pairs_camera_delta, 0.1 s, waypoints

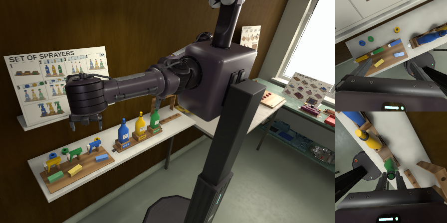R -69 -34 1311, -21 83 51, -24 -55 80, 24. L -390 79 981, -19 66 72, 96 -3 28, 110. Base. Camera 1691, 13 -84 -53

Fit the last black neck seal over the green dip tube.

R: position x=-1 y=+3 z=+1 rotation rx=-1.0 ry=-2.8 rz=+4.1 grip=-7 | L: position x=-1 y=+1 z=+0 rotation rx=-0.2 ry=-0.1 rz=-0.4 | base forward=+0 left=+0 turn_left=+0.0
